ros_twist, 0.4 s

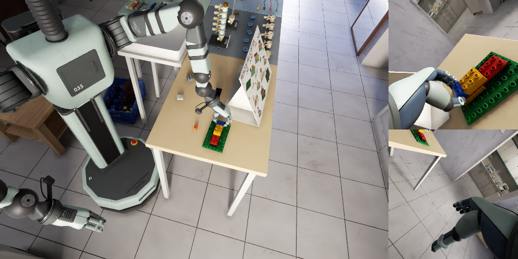R 453 -291 152, 0 0 -100, 82 57 0, 81, tips 13 -10 103, 18 89 104, 3 90 105, -11 90 102. L 495 361 50, 3 -2 -100, -91 -42 -2, 26, tips 12 -18 104, 20 -56 105, 5 -58 104, -8 -36 46. Base. Camera 806 -222 908, -36 45 -82, 75 66 3

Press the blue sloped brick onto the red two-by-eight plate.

right_twist: {linear: {x: -0.001, y: -0.001, z: 0.000}, angular: {x: 0.00, y: 0.00, z: 0.00}}
right_gripper: {position: 0.081}
right_thumb: {thumb_x: 0.000, thumb_y: 0.000, thumb_z: 0.000}
right_index: {index_x: 0.000, index_y: 0.000, index_z: 0.000}
right_middle: {middle_x: 0.000, middle_y: 0.000, middle_z: 0.000}
right_ring: {ring_x: 0.000, ring_y: 0.000, ring_z: 0.000}
left_twist: {linear: {x: 0.000, y: -0.001, z: -0.017}, angular: {x: 0.00, y: 0.00, z: 0.00}}
left_gripper: {position: 0.010}
left_thumb: {thumb_x: 0.003, thumb_y: -0.018, thumb_z: -0.010}
left_index: {index_x: -0.002, index_y: 0.010, index_z: -0.004}
left_middle: {middle_x: -0.001, middle_y: 0.011, middle_z: -0.004}
left_ring: {ring_x: 0.000, ring_y: 0.000, ring_z: 0.003}
cmd_vel: {linear: {x: 0.000, y: 0.000}, angular: {z: 0.000}}
